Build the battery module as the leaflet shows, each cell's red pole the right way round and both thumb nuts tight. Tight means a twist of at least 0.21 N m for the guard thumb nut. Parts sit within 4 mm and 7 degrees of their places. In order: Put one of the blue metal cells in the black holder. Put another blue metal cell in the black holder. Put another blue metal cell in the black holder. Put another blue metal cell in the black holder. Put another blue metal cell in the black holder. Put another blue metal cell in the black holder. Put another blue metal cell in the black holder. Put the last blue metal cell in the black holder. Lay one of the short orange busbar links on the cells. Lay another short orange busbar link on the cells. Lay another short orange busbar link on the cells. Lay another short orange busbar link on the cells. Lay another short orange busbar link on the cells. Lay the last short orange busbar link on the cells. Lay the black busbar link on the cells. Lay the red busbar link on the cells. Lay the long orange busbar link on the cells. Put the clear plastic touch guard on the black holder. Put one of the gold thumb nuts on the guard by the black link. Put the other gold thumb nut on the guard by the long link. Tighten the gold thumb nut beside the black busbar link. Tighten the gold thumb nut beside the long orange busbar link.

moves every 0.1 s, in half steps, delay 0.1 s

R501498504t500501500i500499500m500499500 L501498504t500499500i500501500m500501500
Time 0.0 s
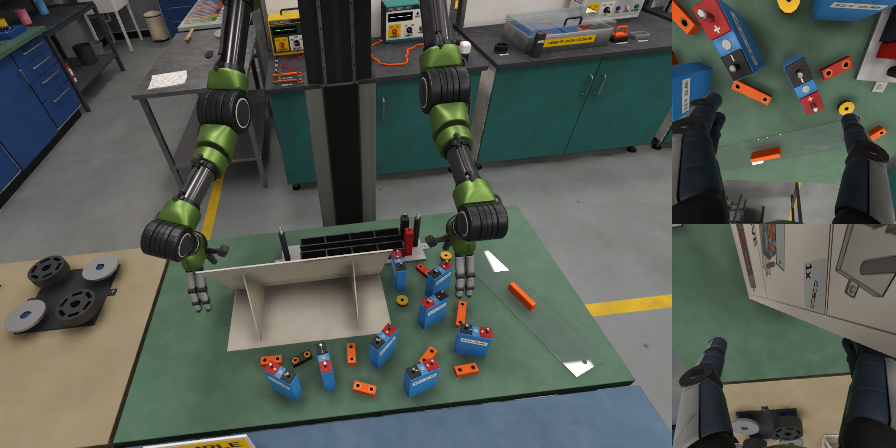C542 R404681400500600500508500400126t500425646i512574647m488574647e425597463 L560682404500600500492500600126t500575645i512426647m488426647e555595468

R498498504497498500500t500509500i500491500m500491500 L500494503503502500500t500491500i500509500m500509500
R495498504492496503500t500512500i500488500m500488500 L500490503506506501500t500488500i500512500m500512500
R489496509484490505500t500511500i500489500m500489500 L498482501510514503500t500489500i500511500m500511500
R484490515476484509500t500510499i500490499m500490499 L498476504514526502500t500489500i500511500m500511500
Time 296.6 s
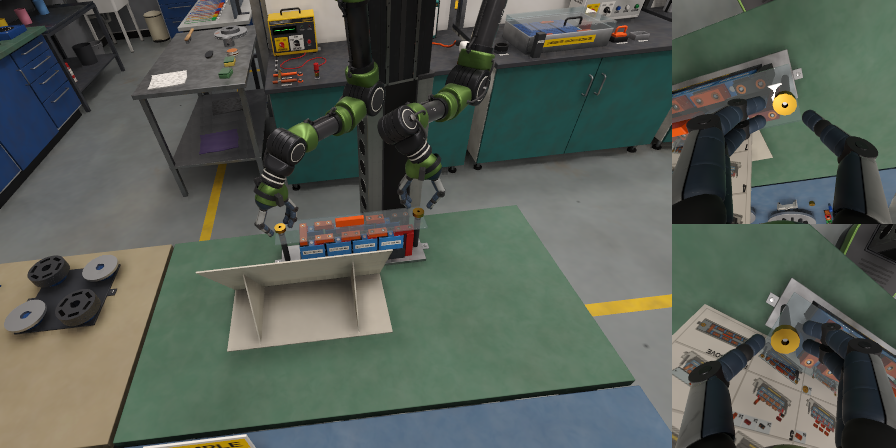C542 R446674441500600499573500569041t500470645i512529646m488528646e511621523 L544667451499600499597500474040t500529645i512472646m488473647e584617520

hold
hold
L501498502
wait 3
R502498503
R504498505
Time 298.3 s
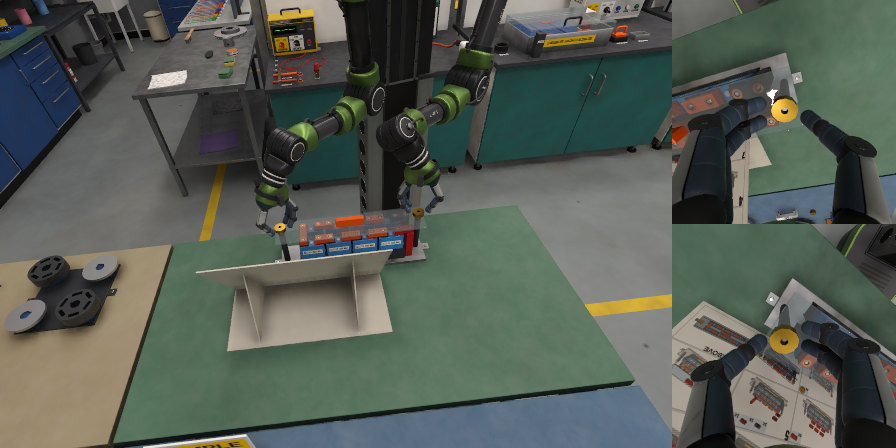C542 R447674441500600500572500570035t500474645i512527646m488525646e511621523 L544672451500600500597500474035t500526645i512474646m488475646e584617520

Rt500504500 Lt500496500i500504500m500504500
Rt500504500i500496500m500495500 Lt500496500i500504500m500504500
Rt500504500i500496500m500496500 L501502502t500501500i500504500m500504500
Rt500499500i500496500m500495500 Lt500501500i500504500m500504500
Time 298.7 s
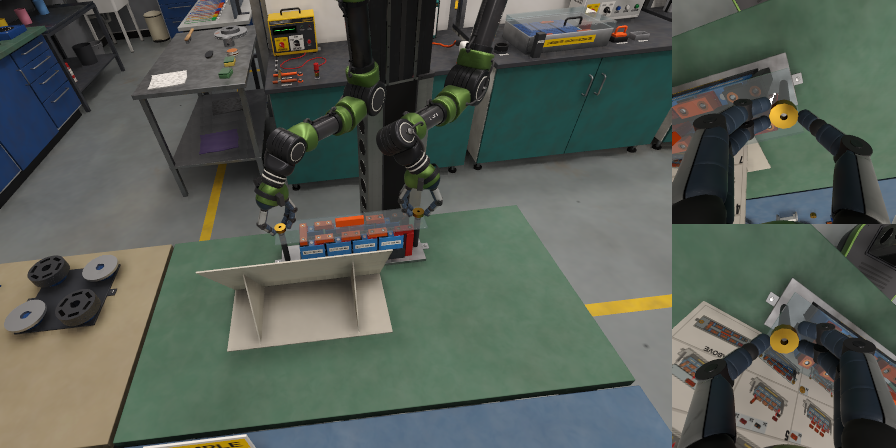C542 R447674441500600500572500570027t500477645i512522646m488520646e511621523 L544674450500600500597500474028t500524645i512478646m488479646e584617520

Ri500496500m500495500 Li500504500m500504500
Ri500496501m500501500 Li500504500m500504500
R502498503500506500500i500496501m500501500 L502498503500508500500i500504500m500499500
R501498502500540500500i500496500 L502500503500542500500t500497499i500502499m500502499
R502498503499580498500t500502499i500498499m500497499 L502500503500582500500t500492498i500505498m500506498
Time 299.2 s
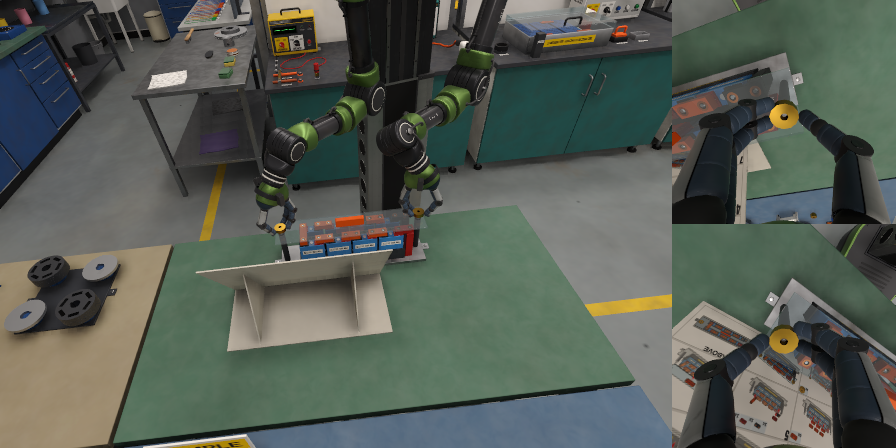C542 R447674441500600500573500569027t500475645i512518647m488520647e510621523 L544674450500600500596500472026t500525645i512481647m488481647e584617520

R501498502500618500500t500506498i500496498m500494498 L502500503498618501500t500490497i500507498m500507498
R501496502500640500500t500508498i500495498m500492498 L502498503498638501500t500491497i500508497m500507498
R500496500501650502500t500509498i500494498 L502498503498650501500t500490497i500509497m500507498
R498496501500656503500t500510497i500494498m500493498 L502498503498654501500t500489497i500510497m500508498
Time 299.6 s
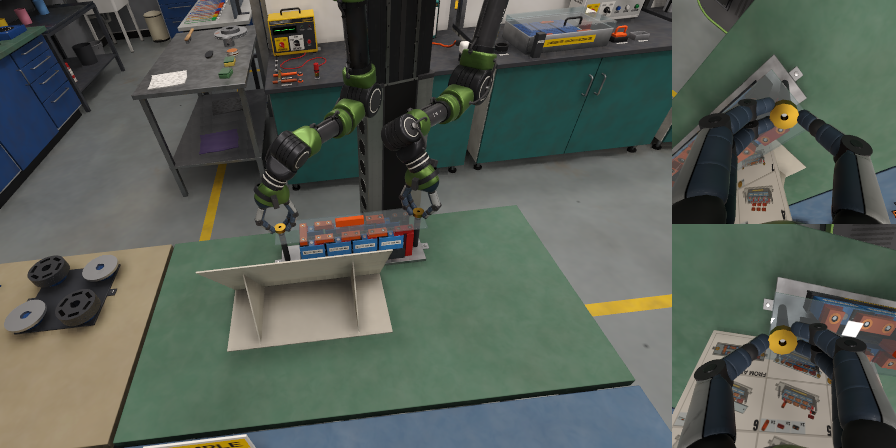C542 R447674441502600500598498518023t500477645i512516646m488518646e506622518 L544674450499600501565501424023t500522645i512482646m488483646e592620529

R498496501500656503500t500511496i500493497m500492497 L502498503497656500500
R498496501501654502500t500510497i500494498 L502498503496654501500t500491497i500508497m500506498
R498496501503622500500t500504499i500497499m500497499 L501498502494622502500t500496499i500503499m500502499
R498496501503578500500t500499500i500501500m500501500 Lt500501500i500499500m500499500
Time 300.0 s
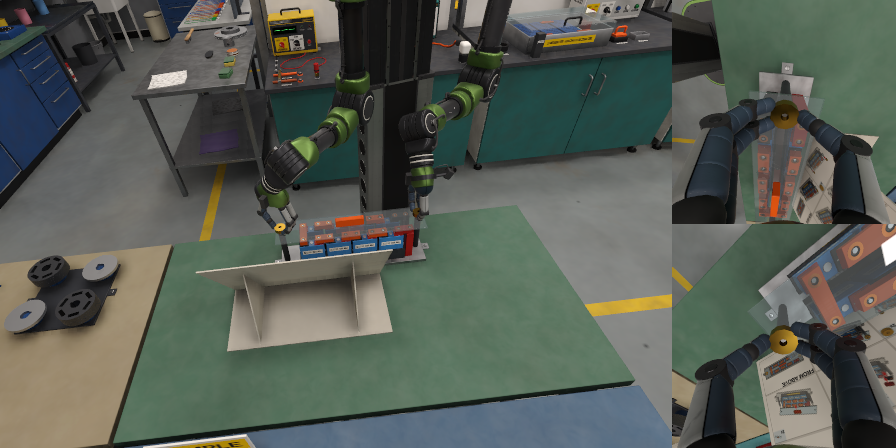C542 R447674441501600498581499441022t500478644i512516646m488518646e500623507 L544674451501600502490502400023t500523645i512482646m488484646e599622536

R500496503503504500500t500497500i500502500m500502500 L501500502497504502500t500502500i500498500m500498500
R500498503500436500500t500496500i500502500m500503500 L502500503498436501500t500503500i500497500m500497500
R501498502500384500500i500502500 L502500503500388500500
R502500503500360500500t500499501 L501498502500360500500
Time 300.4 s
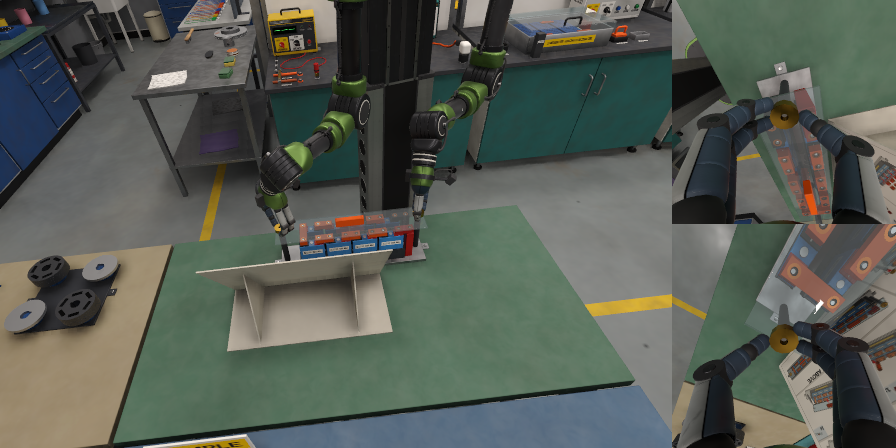C542 R447674441501600499579499438028t500475644i512519646m488521646e500623509 L544675451500600501487501401028t500526645i512479646m488481646e599622536

R502498503500348503500t500502500 L500496500497350500500
R501498504500346503500t500501501i500498500m500498500 L499496498497346500500t500499500i500502500m500501500
R500496503497348502500t500504500i500495500m500495500 L499496498498348497500t500496500i500504500m500504500
R500496503497352502500 L502496499500350497500t500501500i500504500
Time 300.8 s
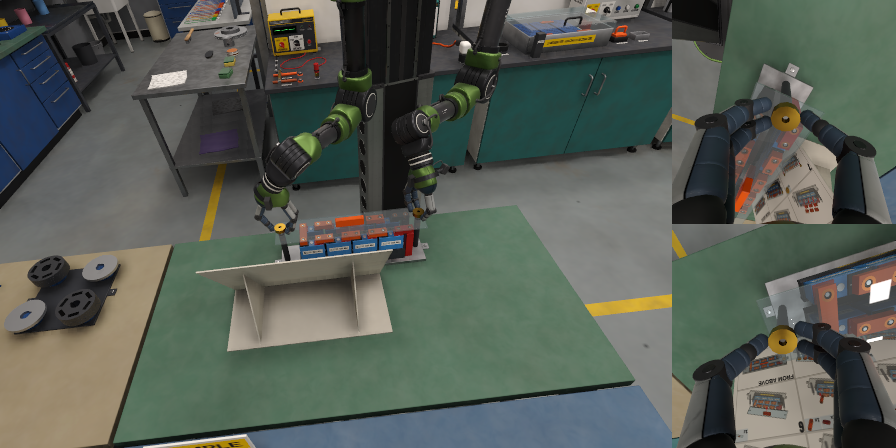C542 R447675441502600501599498511028t500475645i512519646m488521646e506622519 L544675451498600501560501420029t500526645i512479646m488481646e591620528

R498496501495380504500t500499500i500495500m500495500 L502496499500378497500i500504500m500504500
R498496501495418504500i500501500m500495500 L503496500500418497500i500504500m500499500
R500496500495482504500t500502500i500498500m500499500 L503498500500482497500t500499500i500501500m500501500
R500496500498546501500t500507498i500494498m500496498 L504498502502546499500t500494499i500504499m500504499
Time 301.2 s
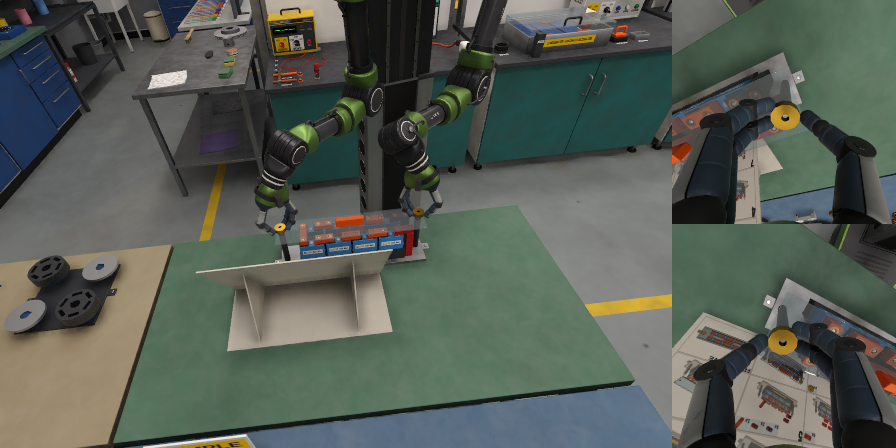C542 R447674441501600501575499566026t500474645i512518647m488517647e510621523 L544674451499600500595500468028t500527645i512482647m488482647e585617521

R500498500498598501500t500512497i500490497m500493497 L501498502500598500500t500489497i500508497m500509497
R500498500500630500500t500509497i500492497 L501500502500632500500t500488496i500510496m500510496
R498498501498646501500m500494498 L502498503500648500500t500491497
R498496501500654503500i500492497 L502498503497656500500t500490497i500511496m500509497
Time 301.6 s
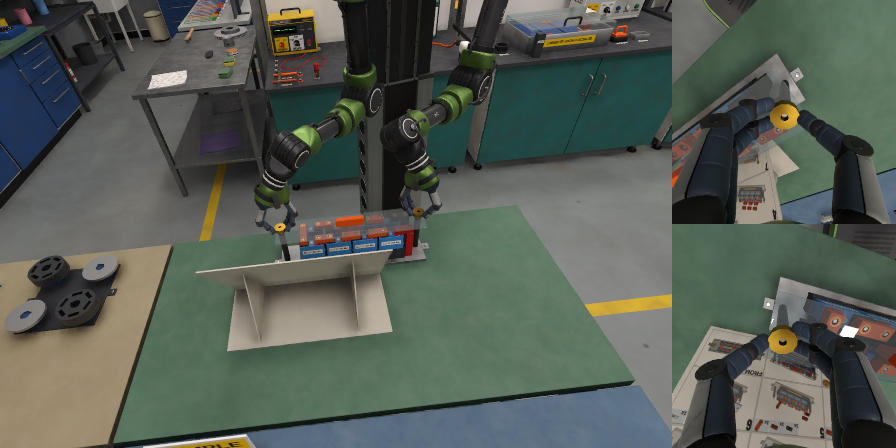C542 R447675441502600500597498526023t500477645i512517647m488516646e506622519 L544675450499600501571501430022t500522644i512482646m488484646e591620528

R498496501500656503500t500509498i500491497m500493498 L502498503497656500500
R498496501501656502500t500511497i500490496m500492497 L502498503496658501500i500510497
R500496503501636502500t500506498i500494498m500496498 L501496502496638501500t500494499i500506499m500505499
R500496503501596502500t500501500i500499500m500499500 L503496500495598504500t500499500i500501500m500501500
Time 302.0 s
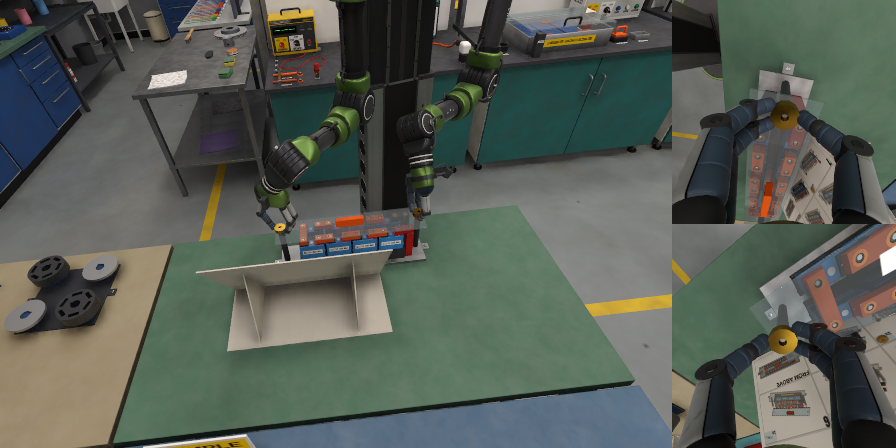C542 R447675441501600499585499448023t500477645i512517647m488516646e500623508 L544675451501600502498502400022t500522644i512483646m488484646e599622535

R500496503501534502500t500498500i500501500m500501500 L503496500495536504500t500501500i500498500m500498500
R500496503500462500500t500497500i500502500m500502500 L501498502497462502500t500502500i500497500m500497500
R500498503502404499500t500496500i500503500m500503500 L501498502498404501500t500503499i500498499
R502498503500368500500 L501498502500368500500t500502500
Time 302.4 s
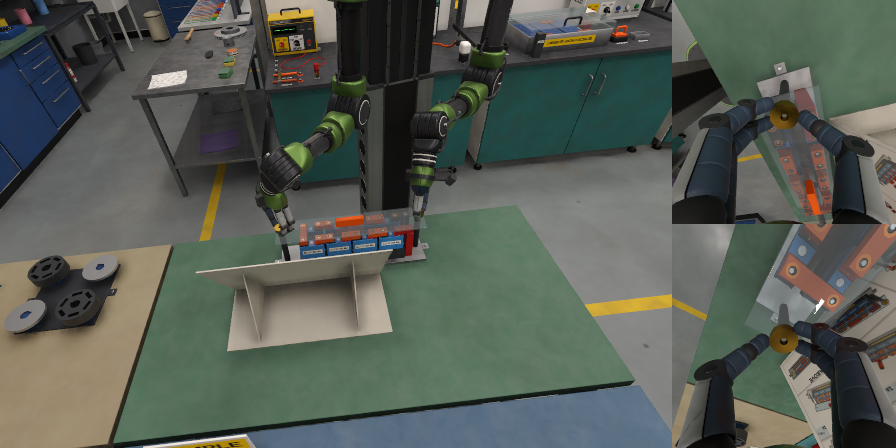C542 R447674441500600499575499434028t500475645i512520647m488519647e500623508 L544674451500600501481501402027t500524644i512480647m488482646e599622536

R502498503501352502500t500501500i500501499 L500498500499352498500
R502498503498346501500t500503500 L500498500499348498500
R500496503497346502500t500504501i500494500m500495500 L499496498499346498500t500503501i500504500m500504500
R500496503497350502500t500504501i500495500 L499496498499350498500
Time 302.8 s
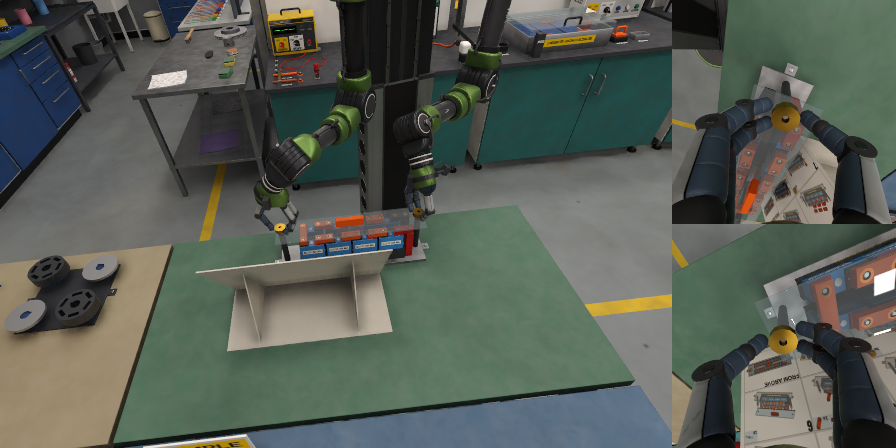C542 R447675441502600501600498503029t500475645i512521647m488521647e506622518 L544675451499600501553502415029t500526644i512479646m488481646e591620528

R498496501495364504500t500499500i500495500m500494500 L502496499499364498500m500504500
R498496501495402504500i500494500m500500499 L503496500500402497500i500504501m500499500
R500496500495454504500 L504496502500454497500m500500499
R500496500497522502500t500505499i500497499m500496499 L504498502502522499500t500498500i500501500m500503499
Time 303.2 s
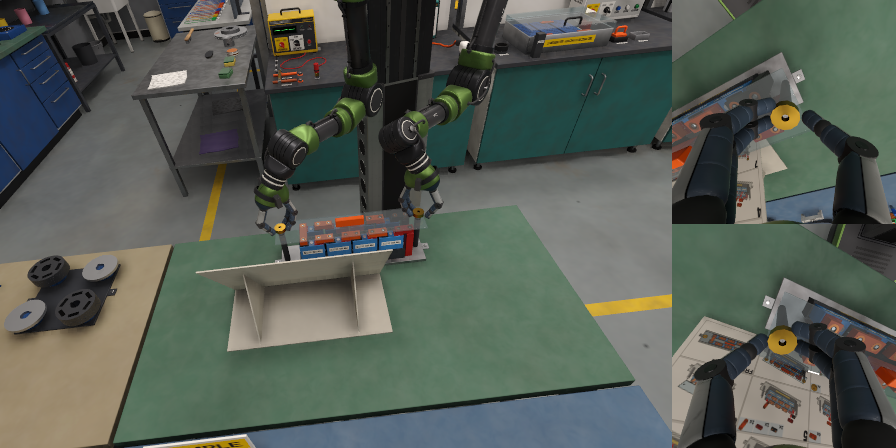C542 R447675441501600501577498564026t500474646i512517648m488518647e510621523 L544674451499600500594501466030t500529645i512483647m488481647e585617521

R500496500498578501500t500510498i500493497m500492498 L501498502500580500500t500494499i500504498m500508498
R500498500498618501500t500513496i500491495m500489497 L501500502500620500500t500489497i500508496m500511496
R500498500498640501500t500510497i500492496m500492497 L502500503500642500500t500489497i500509496m500512496
R500496500500652503500t500511497m500491497 L505498503499652498500t500490497i500510496m500512496
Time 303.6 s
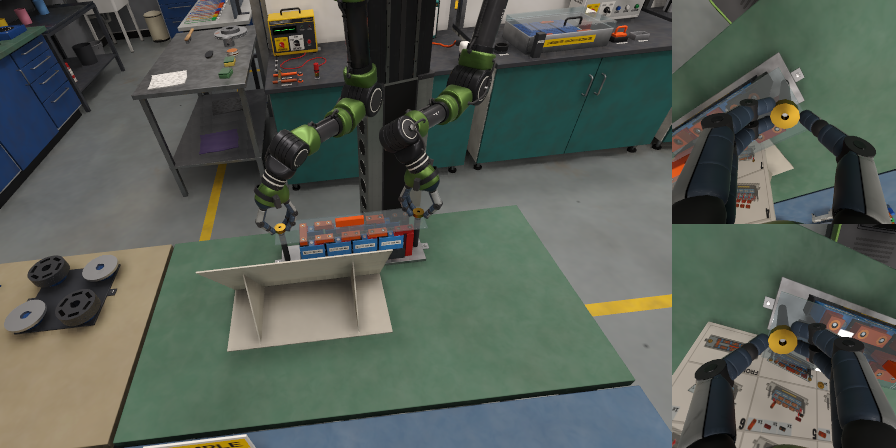C542 R447675441502600500594498533023t500476645i512516647m488516647e507622520 L543674450499600501577501436023t500524644i512483646m488484646e590619527

R498496501500656503500t500512497i500491497m500490497 L505498503497656500500i500510497m500511497
R498496501501658502500t500513496i500490496m500488496 L504498502496658501500
R498496501501650502500t500510497i500492497m500491497 L504496502496652501500t500493498i500507498m500508498
R500496503503614500500t500503499i500497499m500497499 L504496499494616502500t500498499i500502499m500502499
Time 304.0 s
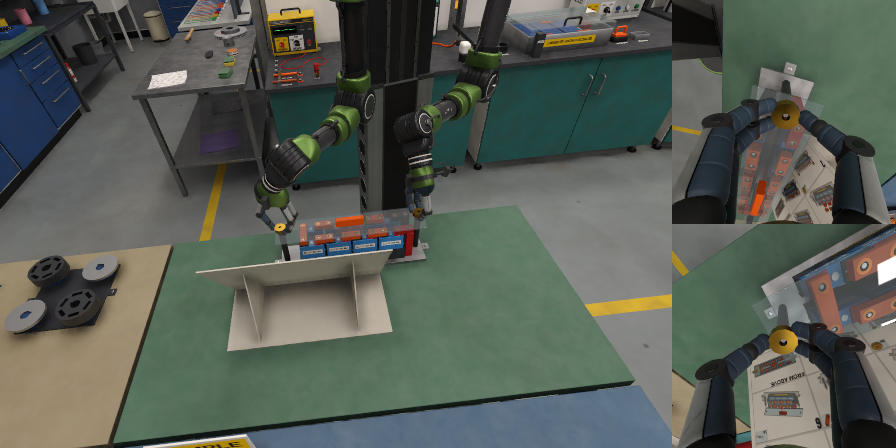C542 R447675441501600498589498455022t500477645i512516647m488517647e501623509 L543675451500600502507502400022t500524644i512484646m488485646e598622535

R500496503503564500500t500499500i500501500m500501500 L503496498494566502500t500501500i500499500m500499500
R500496503503490500500t500497500i500502500m500502500 L502498499497492502500t500502500i500497500m500497500
R500496503502424499500t500496500i500503500m500503500 L503498500498426501500t500503500i500498499
R502498503500378500500t500496500 L501498502500380500500t500502500m500499499
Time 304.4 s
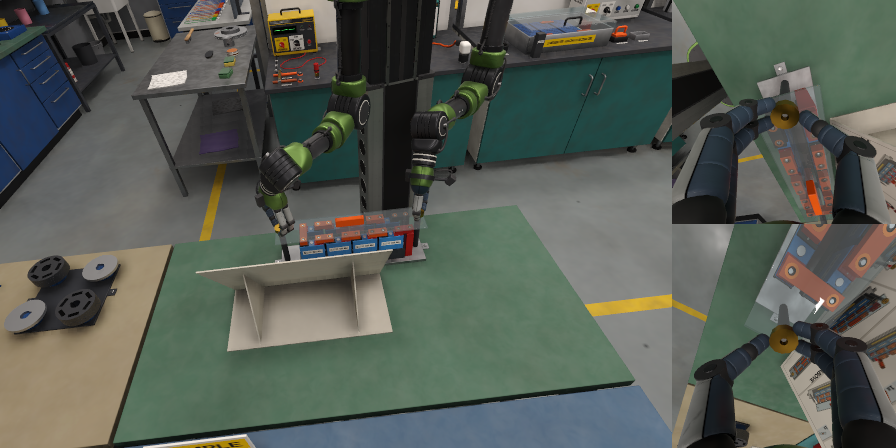C542 R447674441500600499572499430027t500475645i512519647m488519647e499623507 L544674451500600501476501403027t500525644i512482646m488482647e600622536

R502498503500356500500t500499500i500502499 L500498500498358501500t500499500i500499500
R502498503500348503500t500502500 L499496498497348500500t500496500i500498501m500499500
R501498504500346503500t500504501i500495500m500495500 L499496498497346500500t500499502i500502501m500503501
R500498503497348502500t500504500i500496500 L499496498499348498500t500498502i500504501
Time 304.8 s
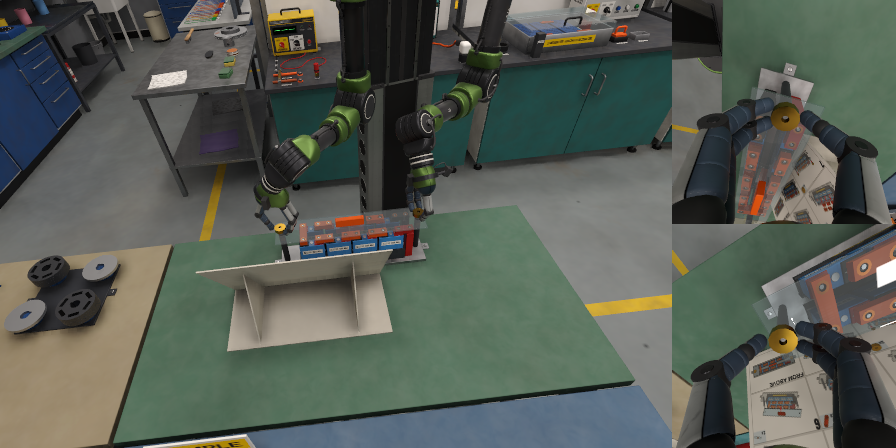C542 R447674441502600500600498495030t500473645i512521646m488521647e505622517 L544675451499600501546502411027t500525644i512480646m488481646e592620530

R500496503497354502500t500505500i500495500m500494500 L500496500500354497500t500497501i500505500m500499500
R498496501495388504500t500501500i500495500m500497500 L500496500500386497500t500495500i500500499
R498496501495430504500i500495500m500500499 L501496502500428497500t500497499i500503499m500504499
R498496501495496504500t500503499i500498499m500496499 L501498502500496497500t500493498i500506498m500509498
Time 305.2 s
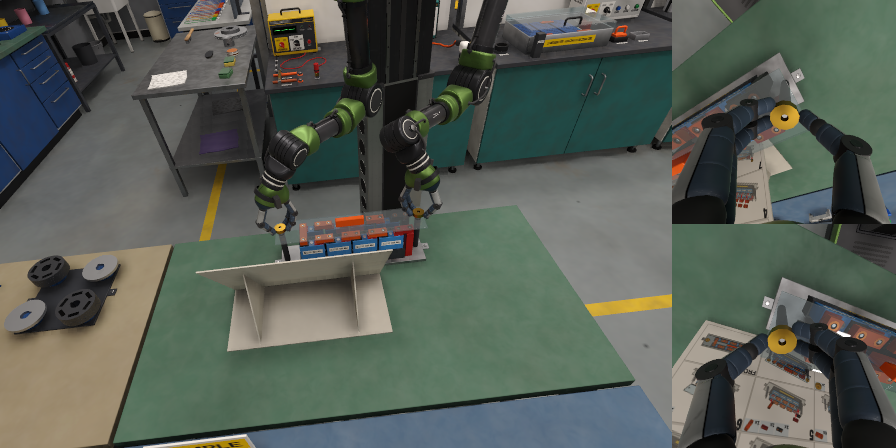C542 R447675441501600501579498561024t500476646i512517647m488517647e510621523 L544674450499600500593501463025t500523646i512482647m488480647e585617521

R500496503498556501500t500508497i500494497m500492497 L501498502500558500500t500489496i500511497m500512497
R500498503498606501500t500513496i500491496m500488496 L502498503500608500500t500491497i500509497m500510497
R500496500498634501500t500513495i500490496m500487495 L502498503500634500500t500490497i500509497m500510497
R498496501498648501500t500509498i500494498m500491497 L502498503499648498500t500489496i500509497m500511496
